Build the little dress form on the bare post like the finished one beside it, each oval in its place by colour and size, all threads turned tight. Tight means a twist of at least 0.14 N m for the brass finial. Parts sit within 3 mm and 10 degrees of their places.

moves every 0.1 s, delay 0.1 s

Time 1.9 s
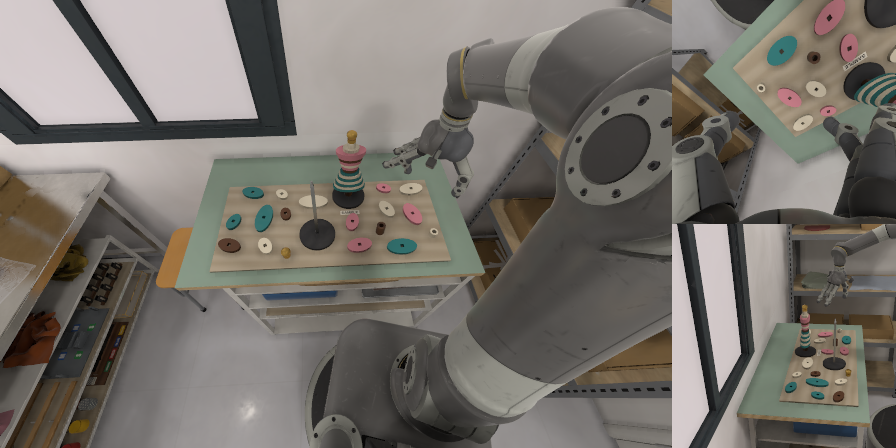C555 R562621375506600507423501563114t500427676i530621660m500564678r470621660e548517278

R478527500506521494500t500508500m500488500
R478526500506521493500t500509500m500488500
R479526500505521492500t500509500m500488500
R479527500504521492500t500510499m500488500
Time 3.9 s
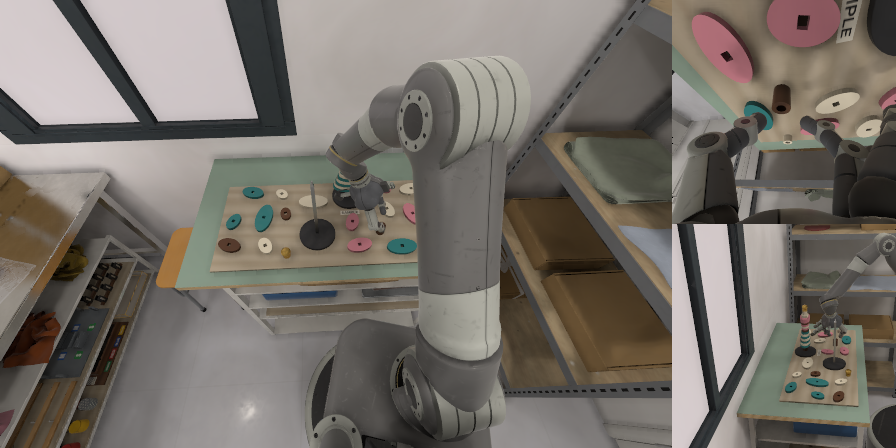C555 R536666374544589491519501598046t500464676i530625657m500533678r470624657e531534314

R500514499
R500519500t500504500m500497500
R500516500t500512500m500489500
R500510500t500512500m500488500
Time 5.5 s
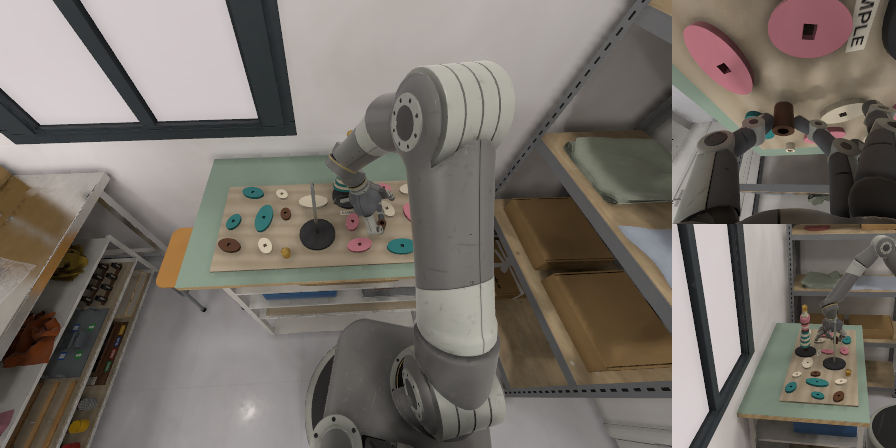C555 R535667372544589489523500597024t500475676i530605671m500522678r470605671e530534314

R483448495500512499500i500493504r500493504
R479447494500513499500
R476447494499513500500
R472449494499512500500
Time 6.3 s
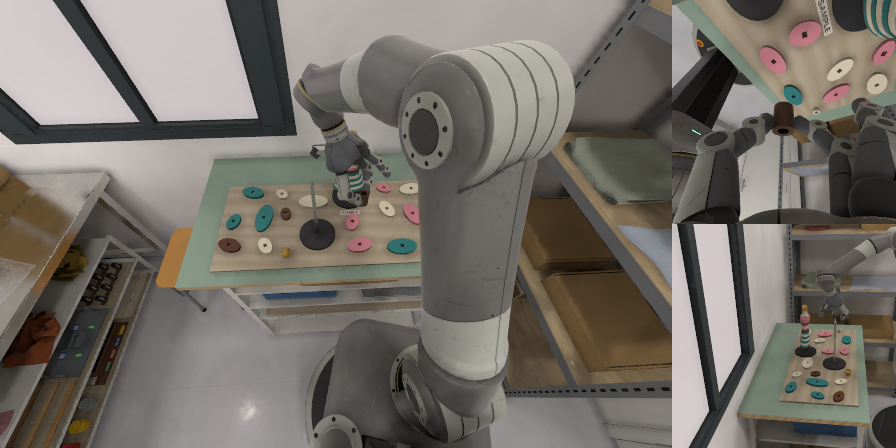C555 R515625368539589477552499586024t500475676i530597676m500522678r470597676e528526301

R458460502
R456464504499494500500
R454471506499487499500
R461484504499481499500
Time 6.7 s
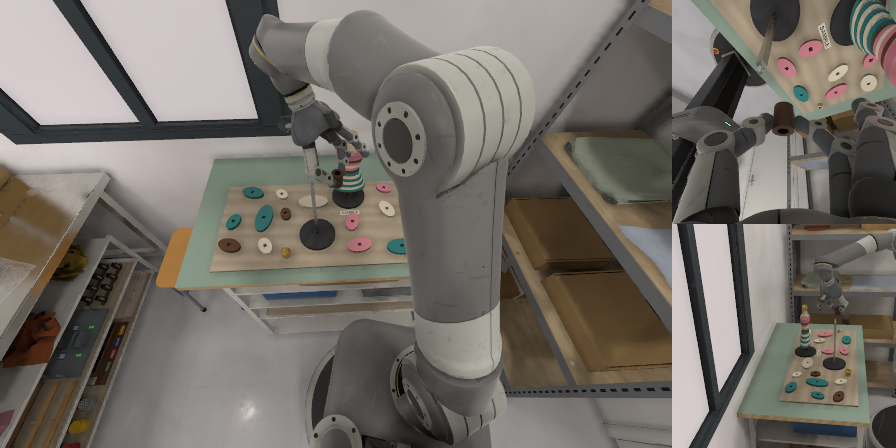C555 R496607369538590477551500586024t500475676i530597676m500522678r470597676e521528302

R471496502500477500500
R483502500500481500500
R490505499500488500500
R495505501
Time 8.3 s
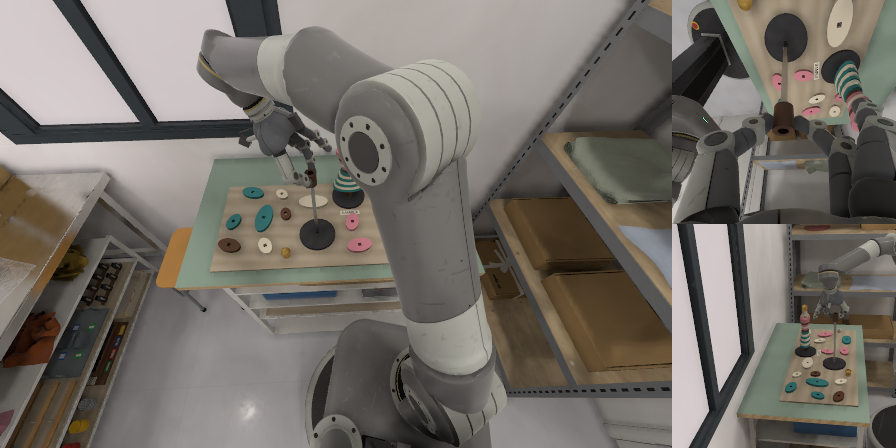C555 R482611370545589491519500598024t500475676i530597676m500522678r470597676e515531303

R500508500
R500508500
R500505500
hold
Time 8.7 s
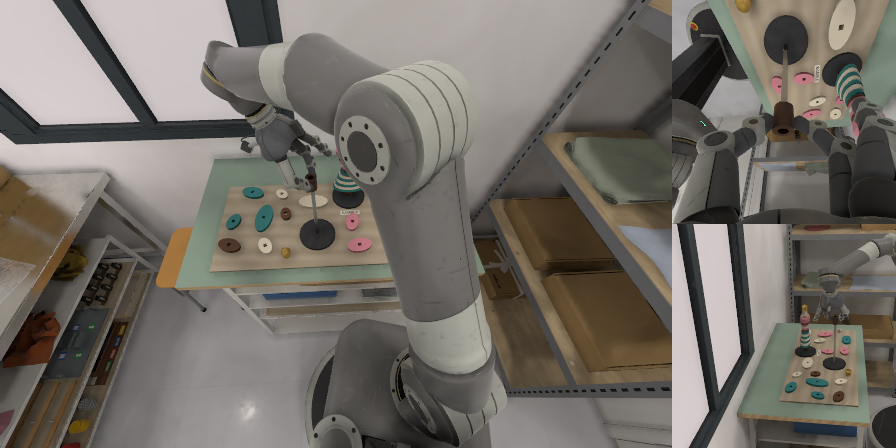C555 R482615370545589491519500598024t500475676i530597676m500522678r470597676e515531304

hold
R501508500
R500517500
R500525500e501505509
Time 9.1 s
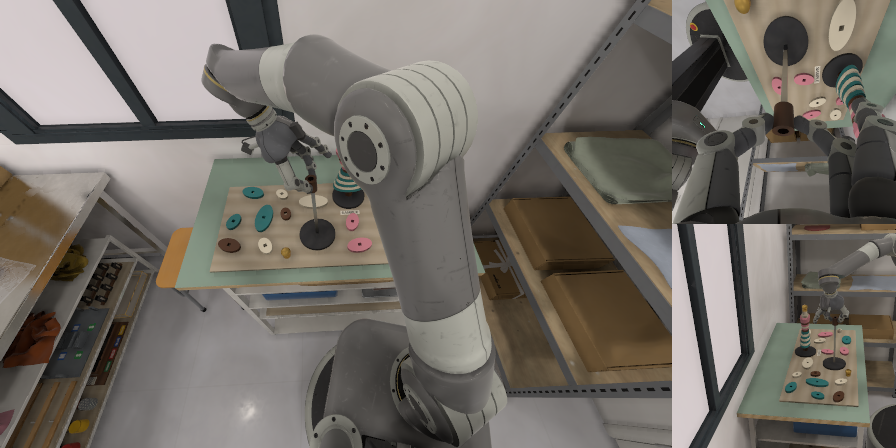C555 R482617370545589491519500598024t500475676i530597676m500522678r470597676e515532304

R500531500
R501540500
R500548500
R500551500
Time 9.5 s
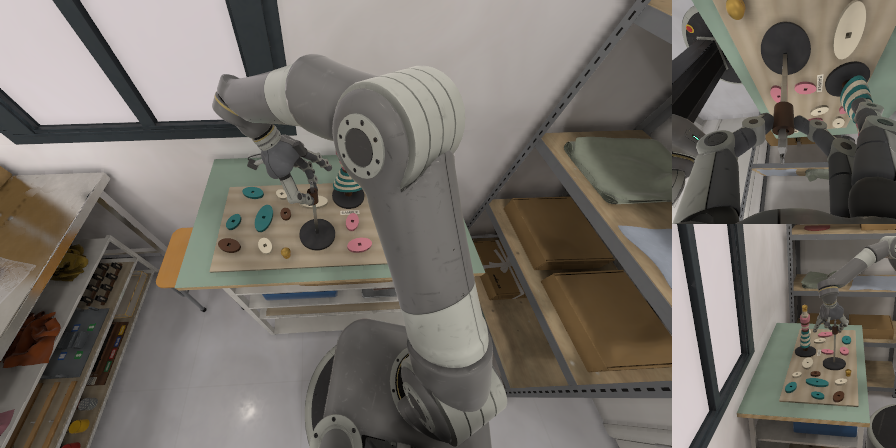C555 R482631370545589491519500598024t500475676i530597676m500522678r470597676e514535308

R500551500
R500551500
R500549500
R500539500
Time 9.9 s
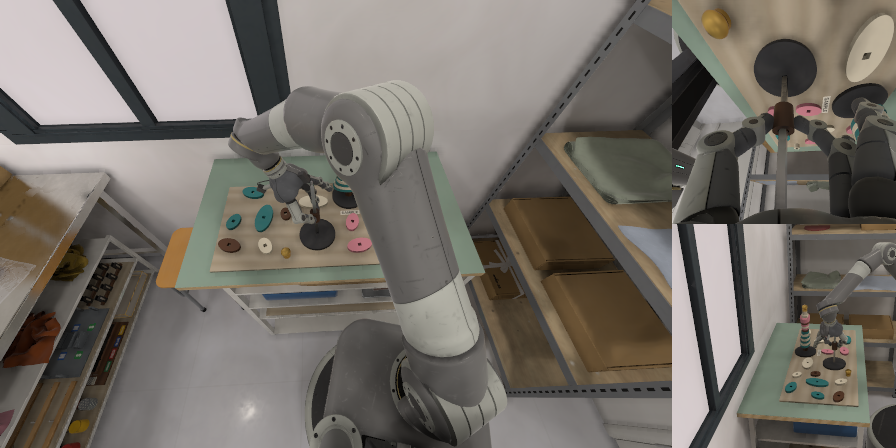C555 R482654370545589491519500598024t500475676i530597676m500522678r470597676e510542316

R500527500
R500518499
R500512499
R500507500
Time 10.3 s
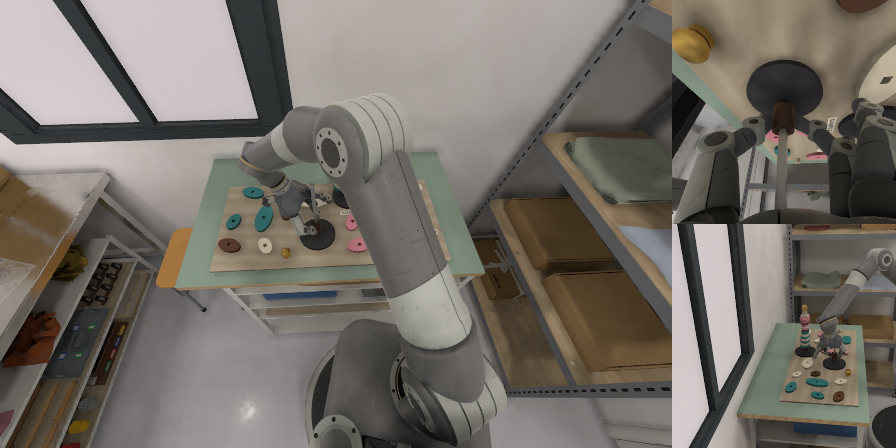C555 R482668370545589491519500598024t500475676i530597676m500522678r470597676e507548321

R500505500t500505498m500492497
R500503500t500502499m500497499
R500502500t500499500m500501500
Rt500498500m500502500
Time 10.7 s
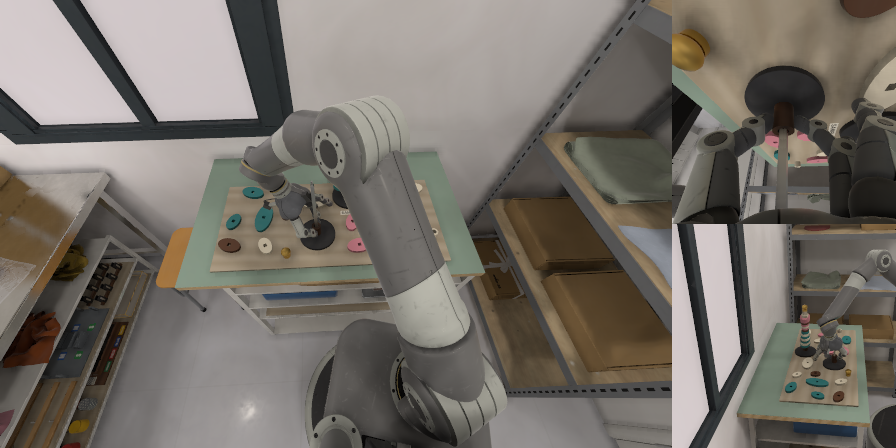C555 R482671370545589491519500598024t500475675i530597676m500522678r470597676e507549321

Rt500497500m500503500
Rt500496500m500504500
Rt500495500i500514492m500505500r500514492
Ri500517490r500517490
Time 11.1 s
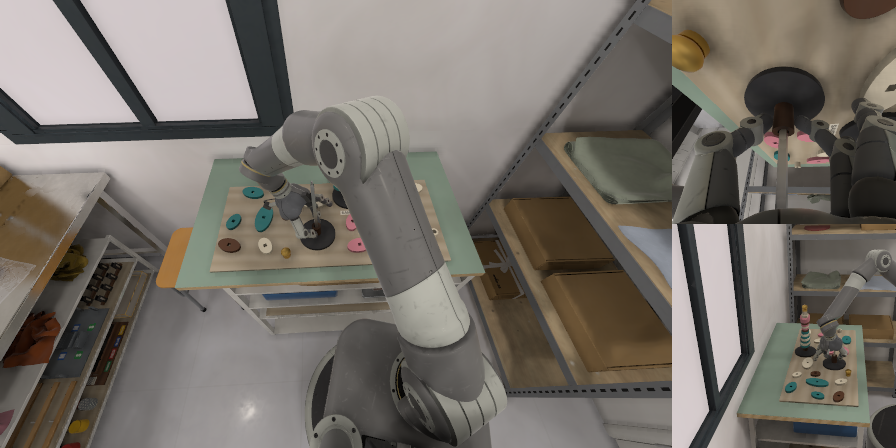C555 R482671370545589491519500598030t500472676i530597676m500526678r470597676e507549321

Ri500516490m500503500r500516490
R499499501500501500500i500513490r500513490
R494496502i500512491r500512491
R487493504500505501500t500493500i500509492m500507500r500509492
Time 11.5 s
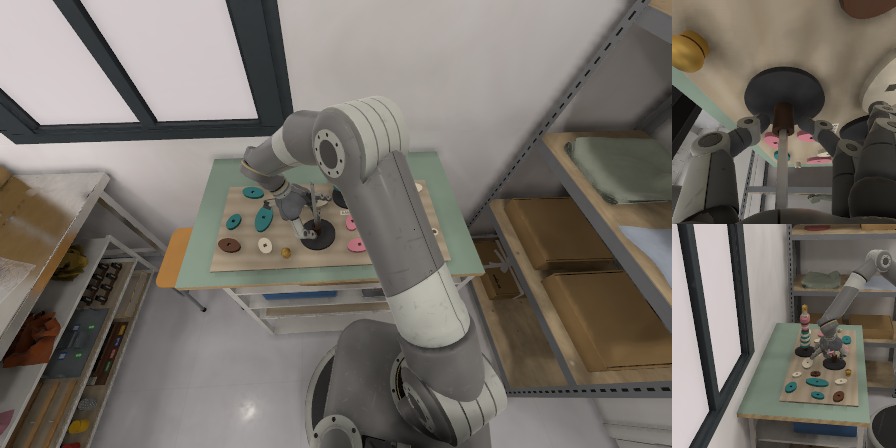C555 R481670370545589491520500598038t500468676i530617663m500530678r470617664e507549322

R478490507501513502500t500485500i500506495m500515500r500506495
R471487511501522503500t500485500m500514500
R468486514502530505500
R467487515504535507500m500504500
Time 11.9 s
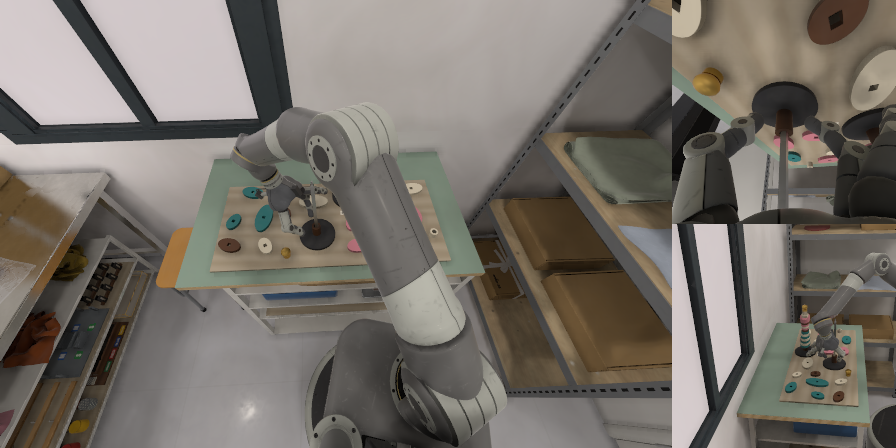C555 R472666373540590484538500592060t500458676i530625657m500541678r470625657e504553324

R466488516506537508500e503510510
R463490516508537508500
R461492515511535508500
R460496512514534507500
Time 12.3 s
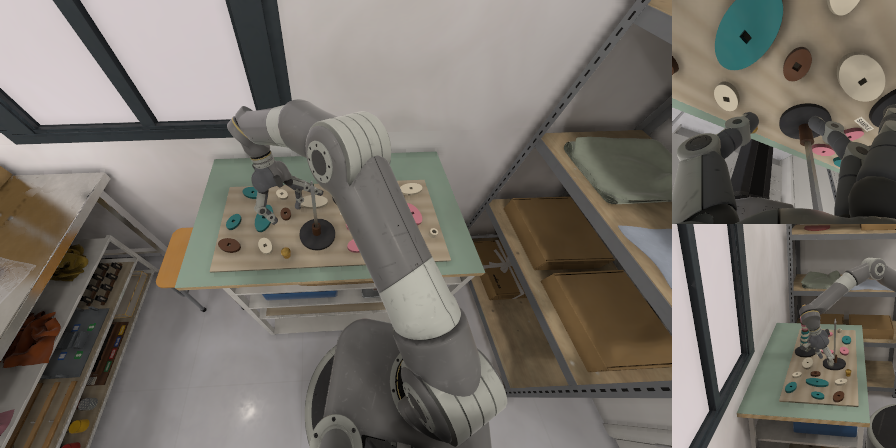C555 R456661379518595476581499558069t500453676i530625657m500545678r470625657e503558327

R463501510516535506500
R470508510515533504500
R477515507512529502500
R484518505509522501500
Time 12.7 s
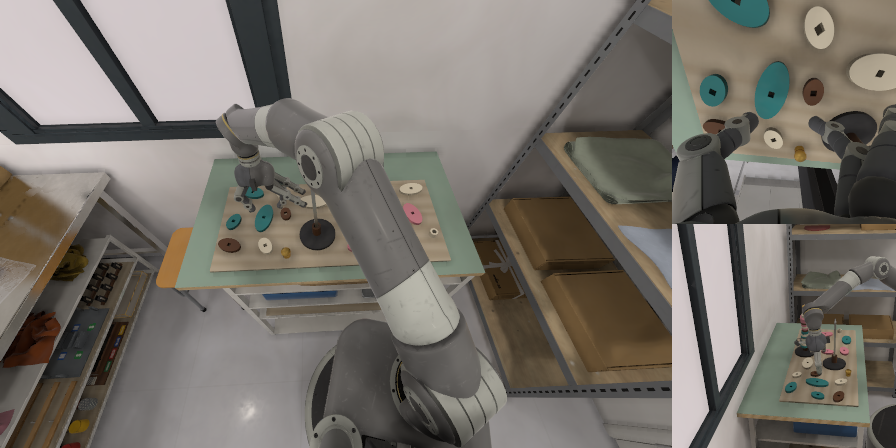C555 R440662385502600492600499509069t500453676i530625657m500545678r470625657e499555323

R492517503505512501500
R498513501502504501500
R500507500501501500500
R500501500
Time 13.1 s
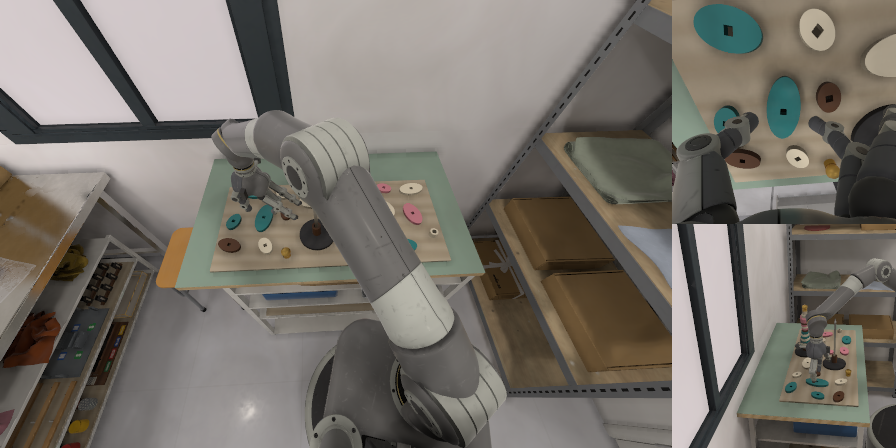C555 R435669387500600499599500487069t500453676i530625657m500545678r470625657e495557321

hold
hold
hold
R500507500
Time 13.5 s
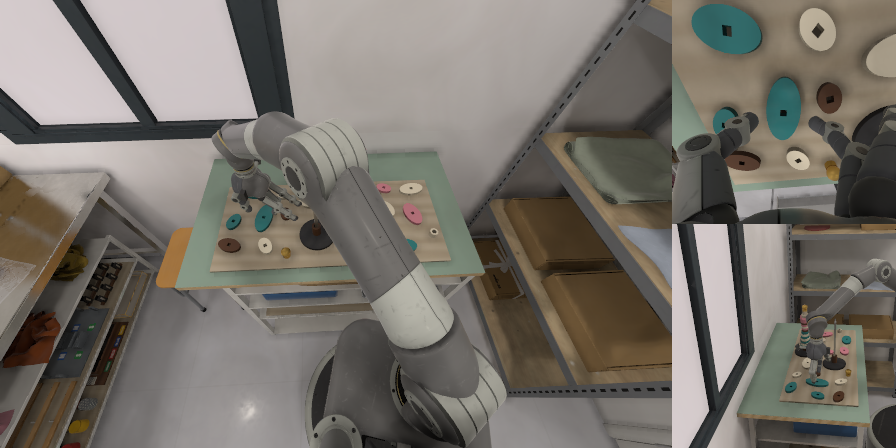C555 R435669387500600500599500487069t500453676i530625657m500545678r470625657e495557321

R500513500
R500517500
R500518499
R500514499
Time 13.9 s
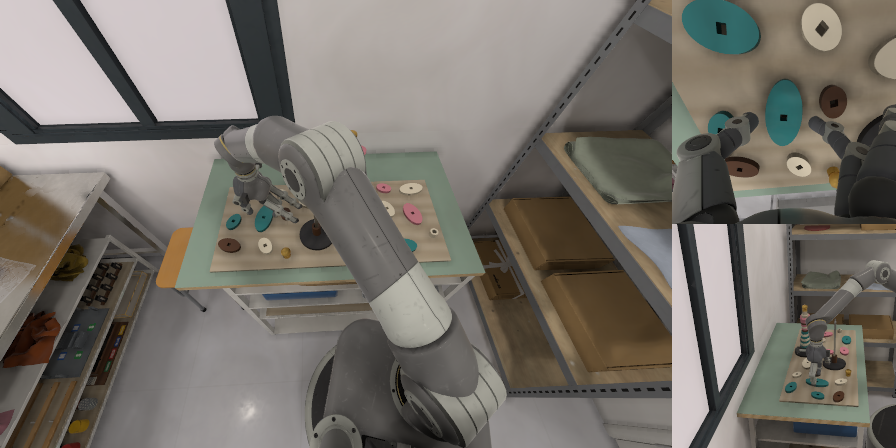C555 R435674387500600500599500487069t500453676i530625657m500545678r470625657e494559322

R500507500
R501503500
hold
hold
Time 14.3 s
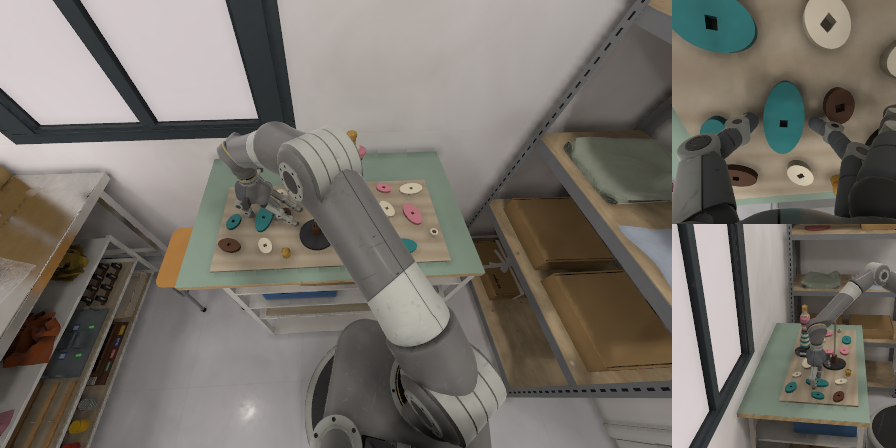C555 R435678387500600500599500487069t500452676i530625657m500545678r470625657e493561323

R500503500t500504500m500496500
R500504500t500512500m500488500
Rt500508500m500493500
Rt500503500i500498501m500494500r500498501
Rt500506499i500494505m500489499r500494505
Rt500508499i500493506m500486498r500493506
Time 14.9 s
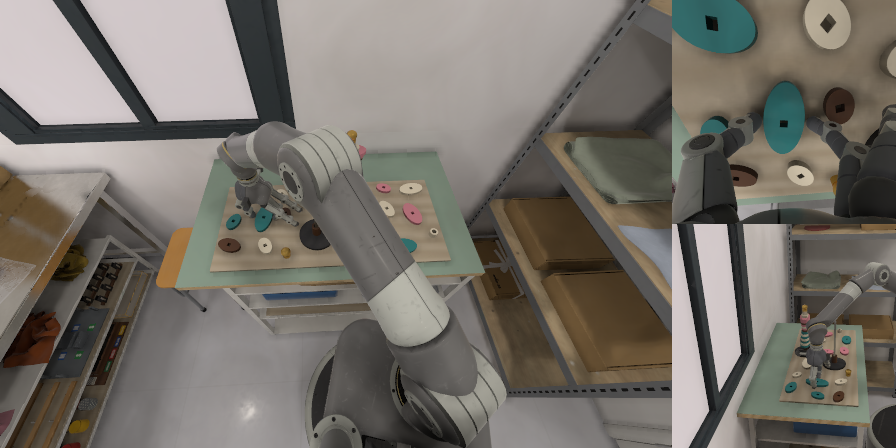C555 R435678387500600500599500487061t500457676i530622659m500542678r470622659e493561323

Ri500492506r500492506
Rt500509499i500492506m500489498r500492506
Ri500492506m500489498r500492506
R502499499i500492505r500492505
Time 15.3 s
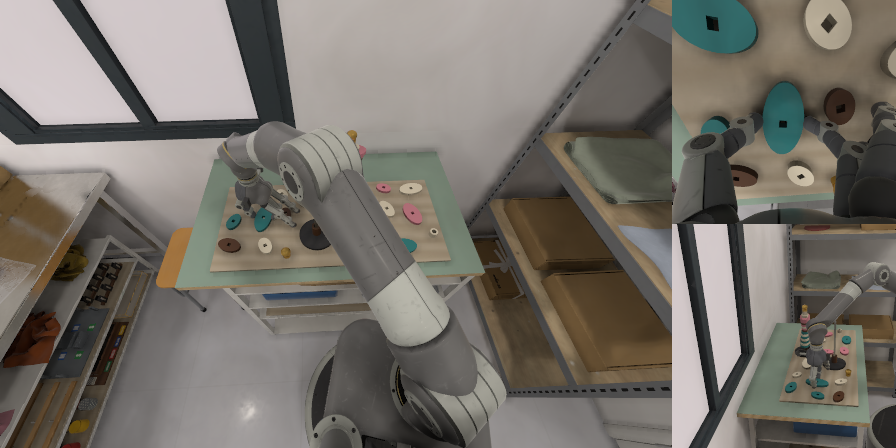C555 R435678387500600500599500487054t500459676i530614665m500537677r470614665e493561323

R503491499500499499500i500492505r500492505
R505476499500496499500i500492505m500489498r500492505e509488497
R508463497500493500500i500492505r500492505
R513453497500490500500i500492504r500492504
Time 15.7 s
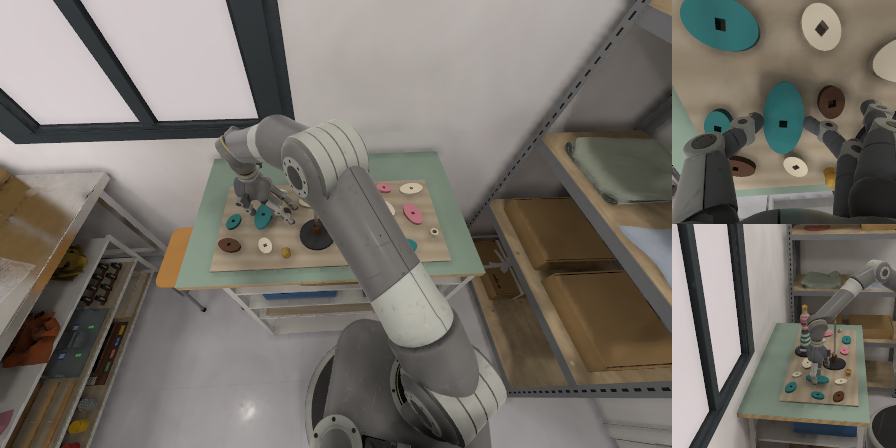C555 R437671386501600500600499491053t500460676i530605671m500536677r470605671e496558322

R516446495499486500500i500493503r500493503
R518444494499484500500
R520444495500482500500i500496502r500496502
R521445494500481499500
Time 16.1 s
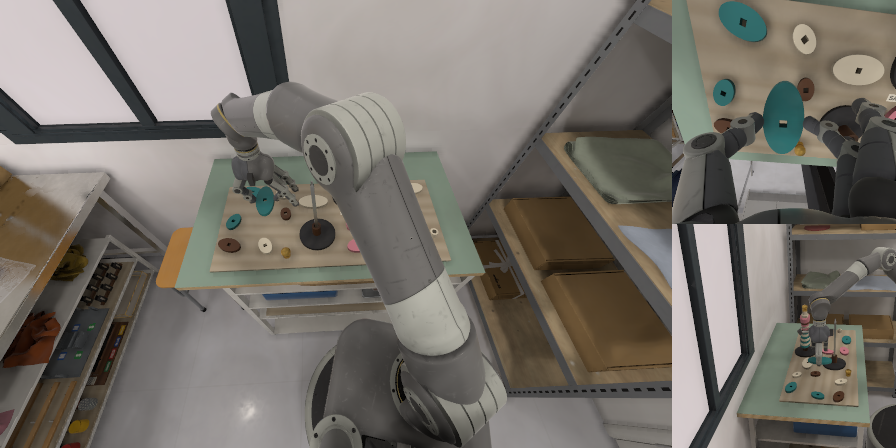C555 R444648384500600501599500513053t500460676i530597675m500536677r470597675e504545316

R522445493499481499500
R524447492499480499500
R526448491499478500500
R529449490499478500500
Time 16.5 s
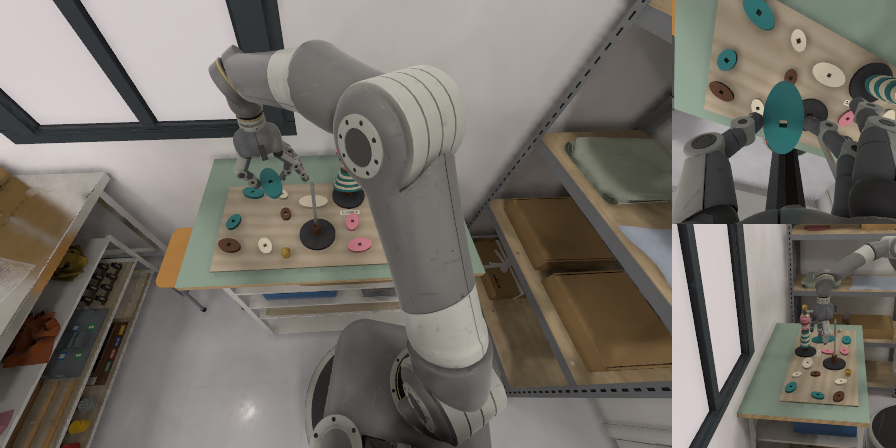C555 R454624381500600501590500543053t500460676i530594677m500536677r470594677e514534307

R533453489499478499500
R539465486499478499500
R543478484499479500500
R541493484499482500500
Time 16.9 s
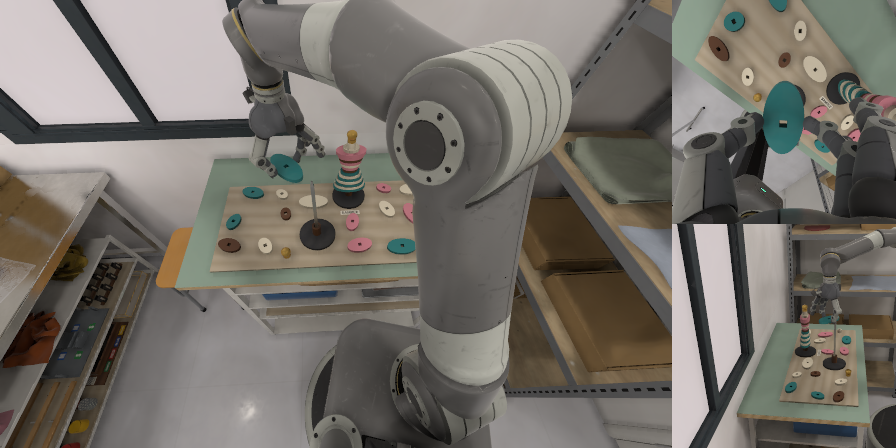C555 R469606375500600501571500571053t500460676i530594677m500536677r470594677e525525297

R535506486499486499500
R522512491499491499500
R512510496499495499500
R505505498
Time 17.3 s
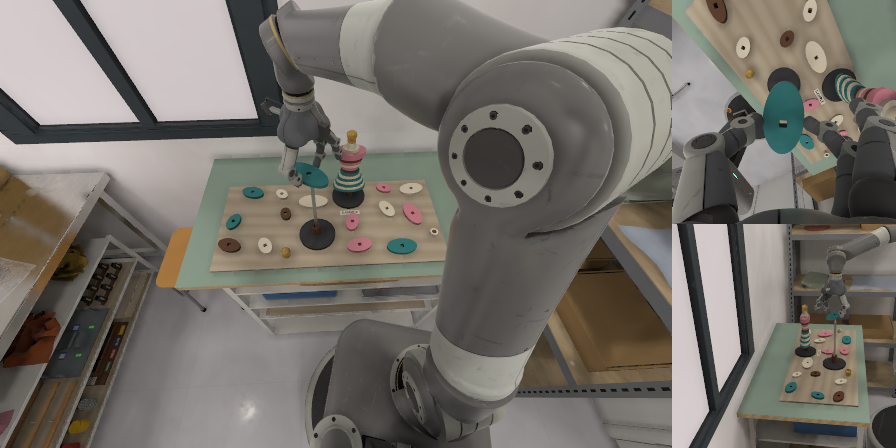C555 R482608370500600500556500583053t500460676i530594677m500536677r470594677e533520287

R502502499
hold
hold
R500502500
R499504500
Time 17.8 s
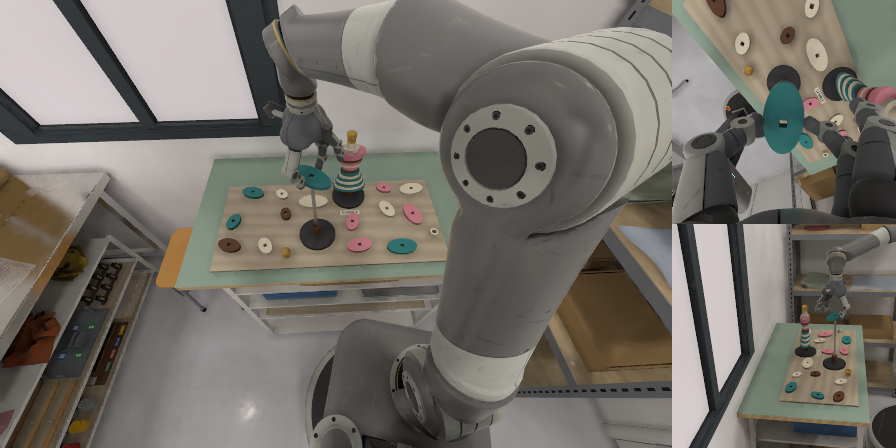C555 R483609370500600500556500583053t500460676i530594677m500536677r470594677e533520287

R499507500
R500510500
R500511500
R500510500
